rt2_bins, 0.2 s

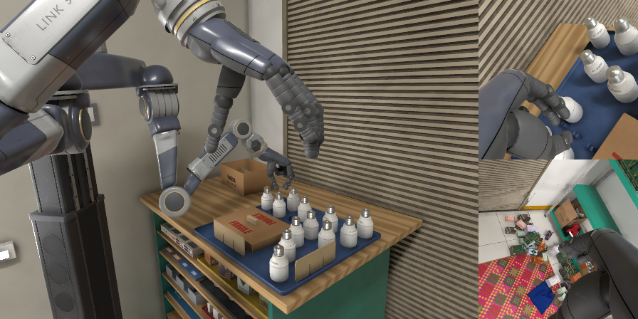R 482 -345 435, 0 0 -100, 100 0 0, 96, tips 15 -12 123, 21 106 124, 4 106 125, -13 107 122, -28 104 102. L 448 300 156, 7 2 -100, -93 -36 -8, 13, tips 15 -33 124, 24 -61 125, 7 -61 125, -10 -40 66, -22 -39 60. Base. Camera 539 -701 510, -22 94 -25, 98 21 -4

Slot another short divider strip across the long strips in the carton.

0 128 128 128 128 128 128 0 128 128 128 128 128 128 128 128 128 128 128 128 128 128 128 140 103 128 128 129 100 221 128 128 128 128 128 128 128 128 128 128 128 128 128 128 128 128 128 128
